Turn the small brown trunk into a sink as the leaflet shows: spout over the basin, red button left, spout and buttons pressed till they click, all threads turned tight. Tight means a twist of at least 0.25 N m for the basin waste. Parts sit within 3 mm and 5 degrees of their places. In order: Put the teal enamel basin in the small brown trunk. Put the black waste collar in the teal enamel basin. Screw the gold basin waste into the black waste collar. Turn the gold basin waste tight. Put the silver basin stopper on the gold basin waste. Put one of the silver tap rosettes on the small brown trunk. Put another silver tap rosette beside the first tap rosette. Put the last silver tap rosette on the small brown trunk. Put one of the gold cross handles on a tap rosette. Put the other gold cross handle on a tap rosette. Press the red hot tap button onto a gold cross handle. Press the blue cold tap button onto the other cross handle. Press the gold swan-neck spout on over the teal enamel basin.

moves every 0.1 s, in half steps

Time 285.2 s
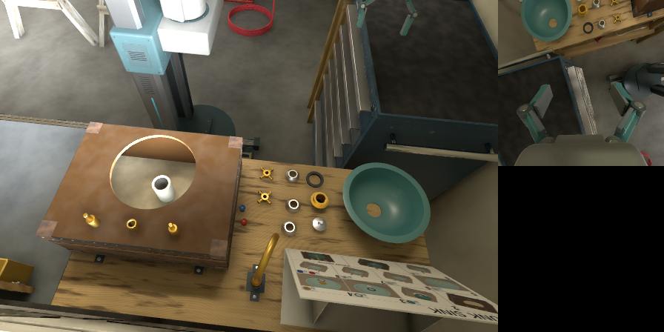C560 R588610409491592461406505533096e572567441

R500500500500500500460
R500510490501502498460
R498526474502504494460
R494550452502508487460
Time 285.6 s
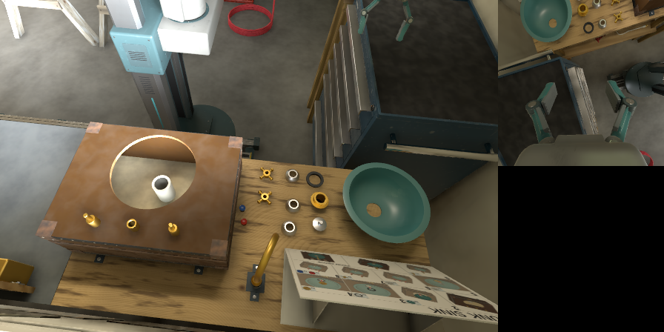C560 R588612407493592462406507534077e571568439

R492570434504512481462
R489582420503514478500
R489590413502516475500
R489590410502516475500
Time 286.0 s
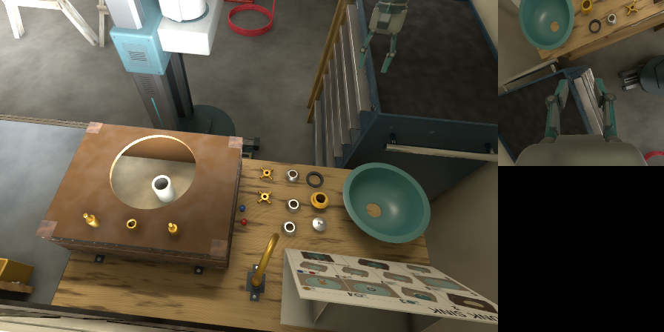C560 R586626393501593464411518542045e566578428

R489592410501516474500
R490592408501516474500
R490592408502516475500
R489590410504516476500
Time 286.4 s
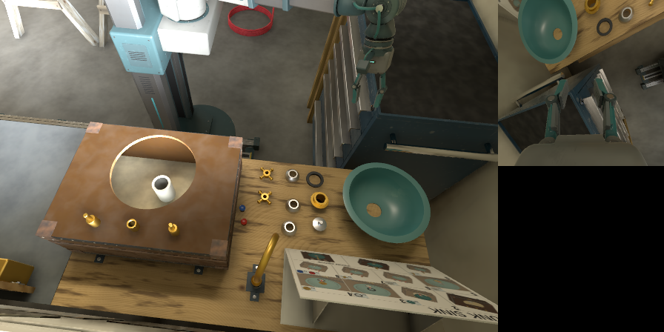C560 R584642378512593465419530551045e559592414

R489590410505516475500
R489590410505516475500
R489592410505516475500
R489590413504516476500
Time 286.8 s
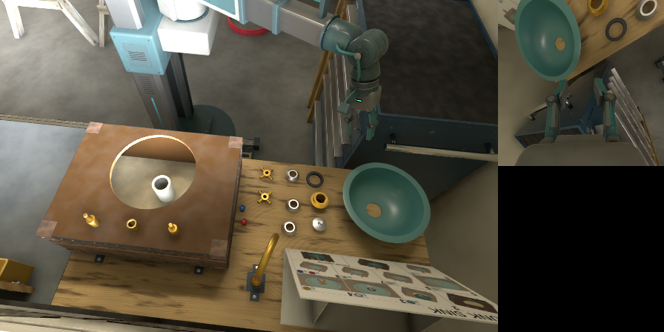C560 R583658362522592466429539559045e553606400

R490586416504516476500
R491572428504514481500
R494554445503510485500
R496534466501506491500
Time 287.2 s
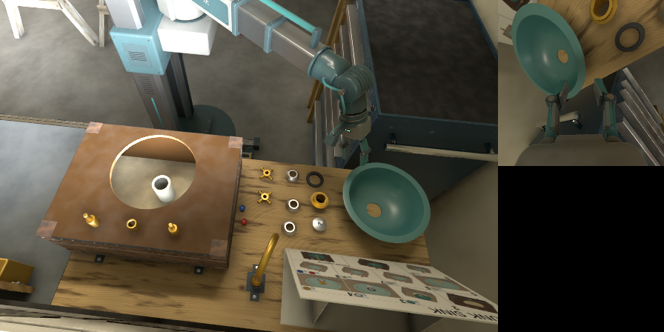C560 R582670350529590467439545565045e548618388

R498518482
R498508492499502497500
hold
hold
hold
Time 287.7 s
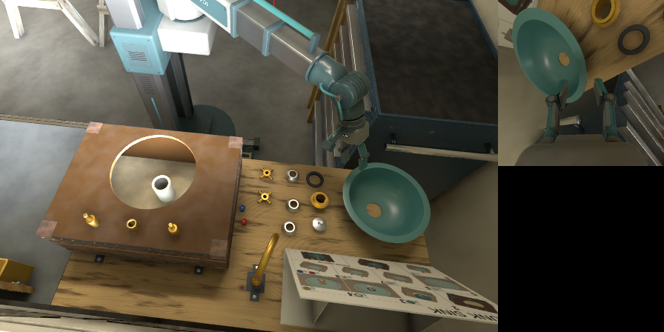C560 R581671349531589466440546566045e547620386

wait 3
R504518498
R509538494
R516556487
R520560482
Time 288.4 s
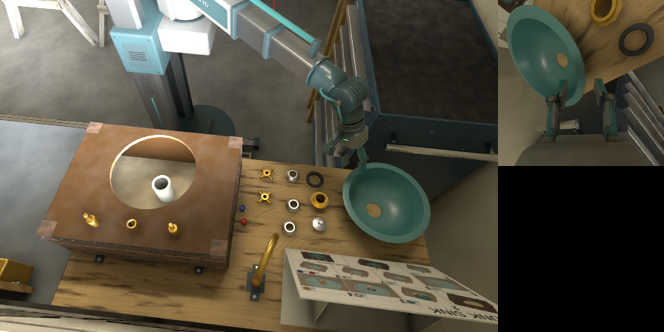C560 R583676348531589466440546566045e549625386

R519560479
R519554479
R514546483
R511534488
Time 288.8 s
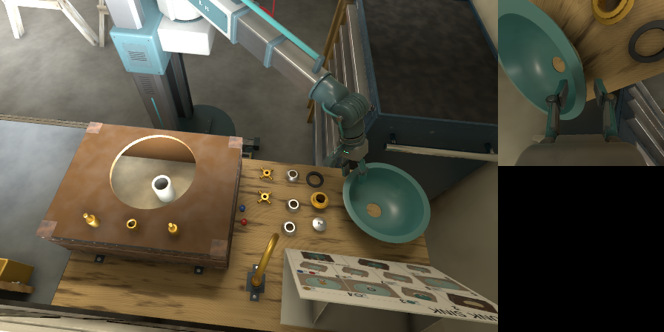C560 R586686344531589466440546566045e552633382

R507520493
R503512495
hold
R500502500
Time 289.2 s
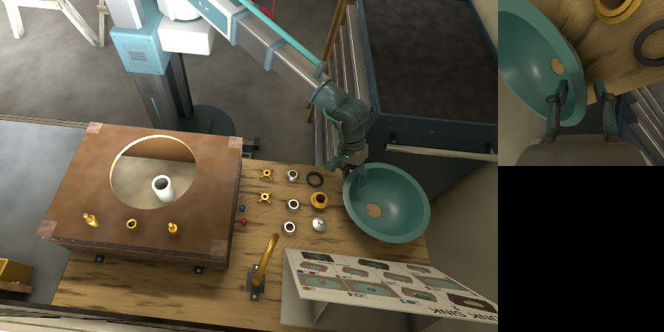C560 R587689343531589466440546566045e553635381

hold
R500500500500500500460
R500500500500500500460
R500500500500500500460
hold
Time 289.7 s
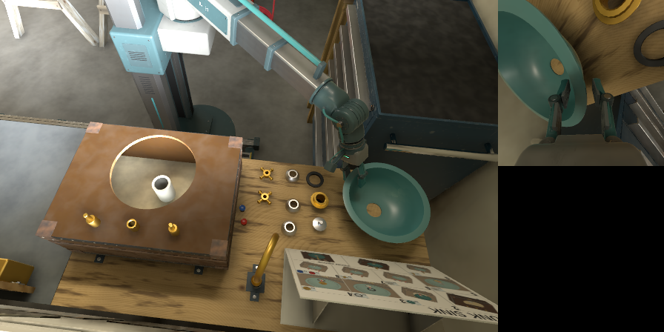C560 R587689343531589466440546566033e553636381

R500500500500500500461
hold
hold
hold
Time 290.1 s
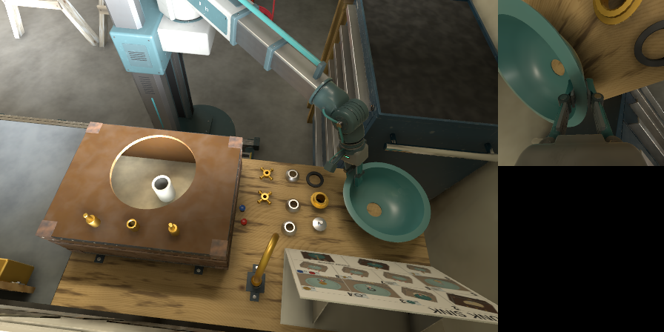C560 R587688343531589466441546566015e553635381

hold
hold
R499480502
R497456501
R492422502
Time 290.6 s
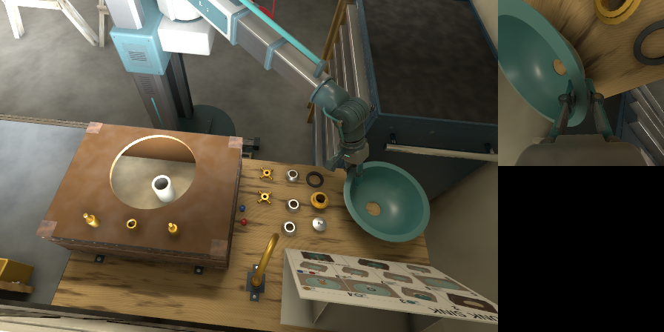C560 R587686343530589466440545566015e553633381

R483398500500500500500
R464382502
R443378505498504496500
R421388509
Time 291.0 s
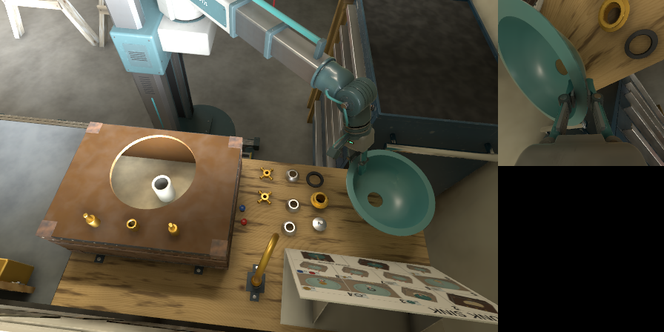C560 R582668344529590468440543567015e549617381

R407400509498506499500
R394416510500506500500
R387426510500506500500
R380436510498508499500
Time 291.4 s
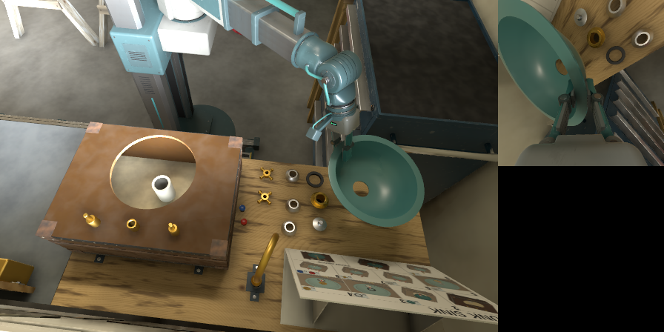C560 R564653345527591468442542570015e534604383

R376442512498508499500
R373450513500508500500
R372456514500506500500
R368464512500508500500
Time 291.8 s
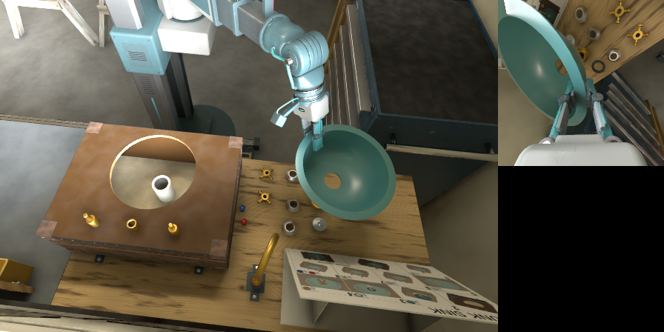C560 R543644347525591468445540573015e516597386

R368468512498508499500
R367470514500508500500
R367472514500508500500
R366474513499508502500
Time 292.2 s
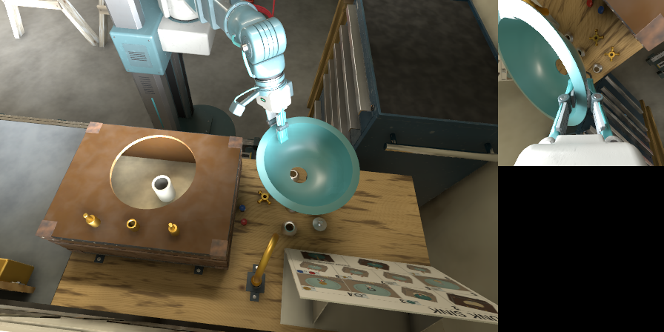C560 R520639349523592469448539576015e497593389

R366476513499508502500
R366478513499508502500
R367478514500508500500
R366478513500508500500
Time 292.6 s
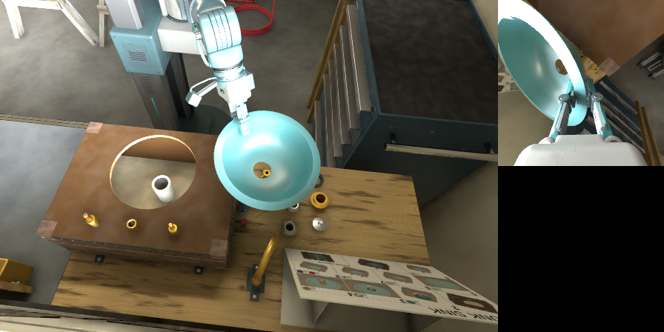C560 R497636351521593469450537578015e479590392

R366478513499508502500
R366480513499508502500
R366482513497508501500
R366484513497508501500
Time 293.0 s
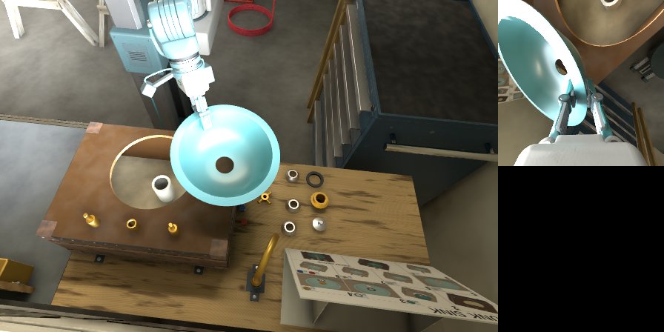C560 R474633353518593469454536581015e461587394

R365486514499508502500
R365488514499508502500
R366492513499508502500
R371500512499508502500
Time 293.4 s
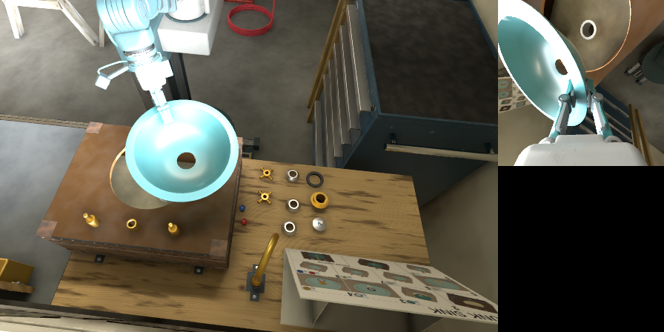C560 R451631355516594469457535583015e443586396

R381508511499508502500
R405520508
R431528506497504501500
R461534505
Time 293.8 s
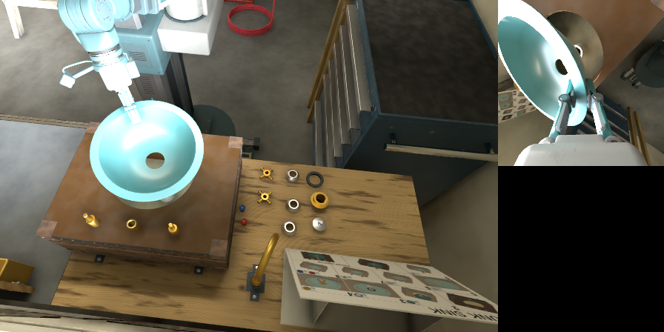C560 R433634357514594470459533585015e430588397

R482532502
R494522501
R498514499
R500504500
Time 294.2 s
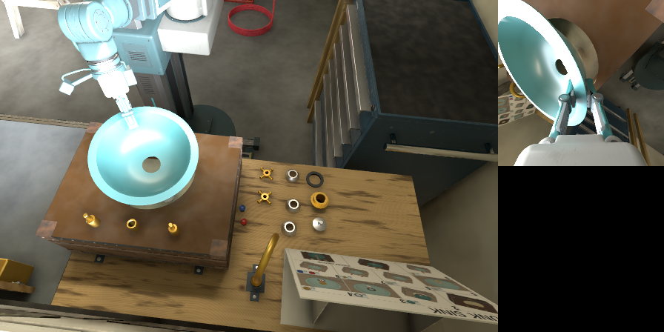C560 R431639357513594470460533585015e429592398

hold
hold
R502496501495500497500
hold
hold
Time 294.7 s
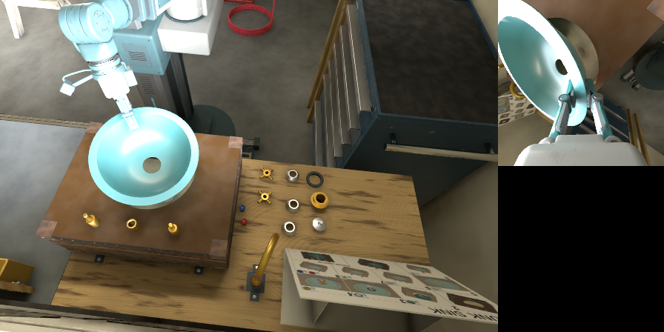C560 R431640357514594469460534585015e428593398

hold
R495512504493502496500
R493530507493502493500
R492554509493502493500
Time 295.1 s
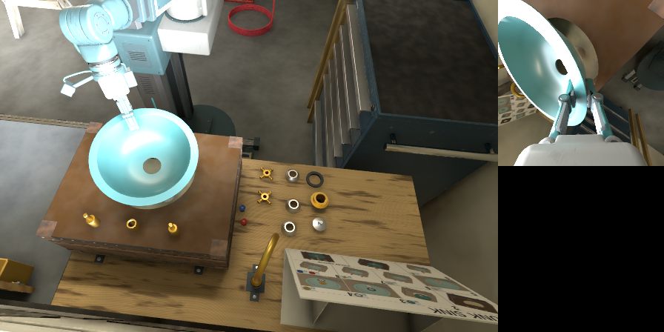C560 R431642357515593468461536585015e427595399

R496564507
R499560502
R500548500
R502532501497500498500
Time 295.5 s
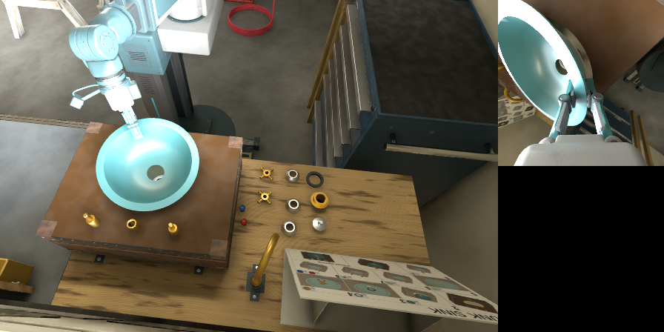C560 R430653358516593467462537585015e427604400

R499522502
R499512502
R499506502
hold
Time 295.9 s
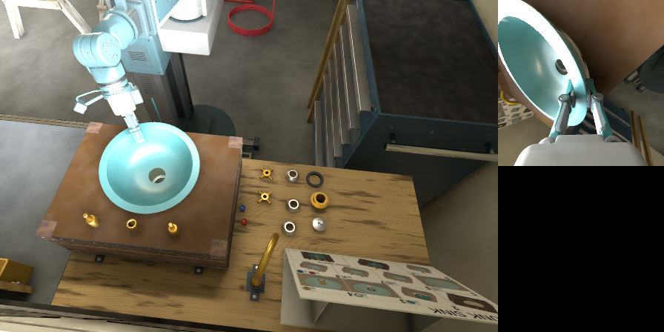C560 R430656358516593467462537585015e426607401

hold
hold
R500500500500500500510
R500500500500500500506
hold
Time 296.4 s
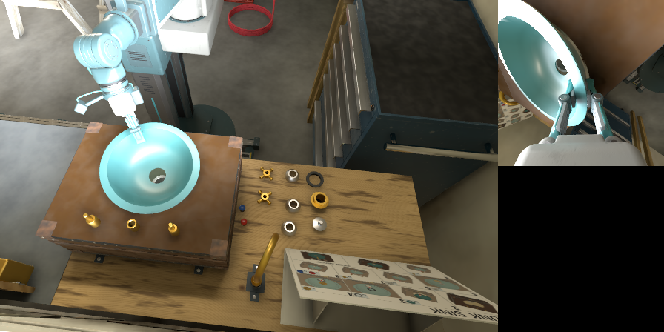C560 R430656358516593468462536585015e427607400

hold
hold
R501498503
R498498506
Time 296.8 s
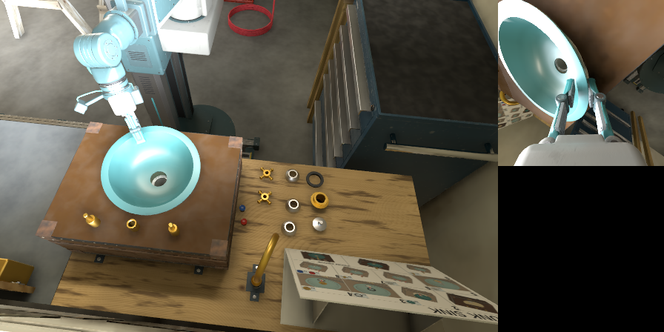C560 R430656358516593467462537585021e426607401

R496498509
R495498511
R495498511
R494498513
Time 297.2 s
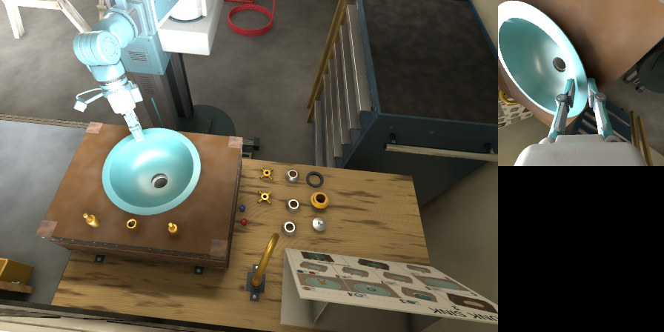C560 R429656360517593467462537585021e426607403

R494498513
R495498511
R497498508
hold
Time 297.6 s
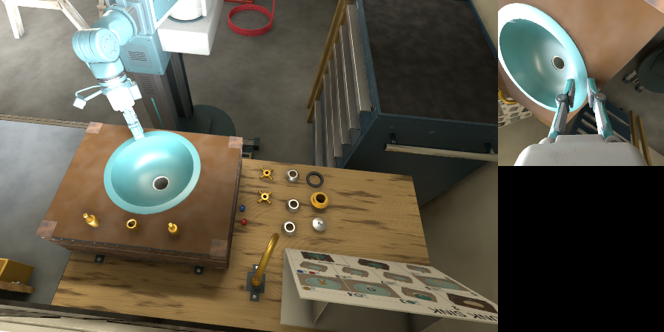C560 R428656362517593467462537585021e425607404

hold
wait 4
R504478501
R513456499499496502500
R541442497497486505500
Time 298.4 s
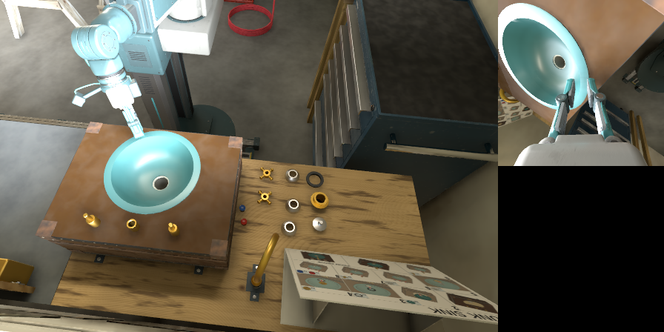C560 R429653362516593467461537585021e426604405

R571446492494476508540
R603460488492466512540
R620474487491460513540
R630488487489458512540
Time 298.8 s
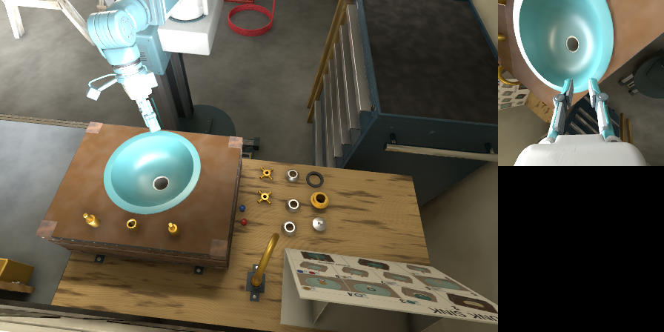C560 R444645360516593466445537575033e438598404

R633496486489456512540
R634502485489456512529
R634506485490456515500
R633510486490456515500
